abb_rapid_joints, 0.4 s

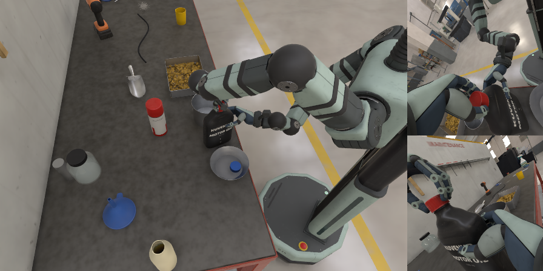R joints 35 -5 86 85 -65 36 -77, 464 203 126, 49 86 -10, 87 -50 1, 50, tips 13 9 104, 18 72 105, 4 72 105, -10 72 102. L joints 144 25 -4 97 -29 -52 -87, 471 225 222, 1 0 -100, 4 100 0, 32, tips 13 -19 104, 18 -62 105, 3 -64 105, -10 -58 102. Torso joints 786. Camera 161 775 910, 34 -48 -81, -83 -56 -1
T_ROB_R: MoveAbsJ [35.0,-4.8,85.6,84.9,-65.2,35.7,-77.3], vmax, fine, tool0;
T_ROB_R: g_MoveTo 50.4;
T_ROB_R: Set_thumb [12.9,9.0,104.5];
T_ROB_R: Set_index [17.5,71.8,105.2];
T_ROB_R: Set_middle [4.3,72.0,105.2];
T_ROB_R: Set_ring [-9.6,72.1,102.5];
T_ROB_L: MoveAbsJ [144.3,24.7,-3.7,97.4,-28.7,-51.8,-87.2], vmax, fine, tool0;
T_ROB_L: g_MoveTo 31.8;
T_ROB_L: Set_thumb [12.8,-18.8,104.1];
T_ROB_L: Set_index [17.5,-62.1,105.3];
T_ROB_L: Set_middle [3.3,-64.5,105.4];
T_ROB_L: Set_ring [-10.3,-58.1,102.0];
Set_torso [786.4];

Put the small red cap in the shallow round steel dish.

T_ROB_R: MoveAbsJ [34.9,-4.7,85.6,84.7,-65.1,35.9,-77.1], vmax, fine, tool0;
T_ROB_R: g_MoveTo 35.3;
T_ROB_R: Set_thumb [13.1,47.1,92.6];
T_ROB_R: Set_index [16.7,48.7,101.9];
T_ROB_R: Set_middle [4.5,58.0,102.2];
T_ROB_R: Set_ring [-9.4,66.2,102.3];
T_ROB_L: MoveAbsJ [152.2,25.3,-5.9,109.8,-20.6,-31.6,-72.0], vmax, fine, tool0;
T_ROB_L: g_MoveTo 16.8;
T_ROB_L: Set_thumb [13.8,-33.0,100.6];
T_ROB_L: Set_index [16.9,-51.0,103.2];
T_ROB_L: Set_middle [3.5,-58.5,104.1];
T_ROB_L: Set_ring [-9.9,-56.4,101.5];
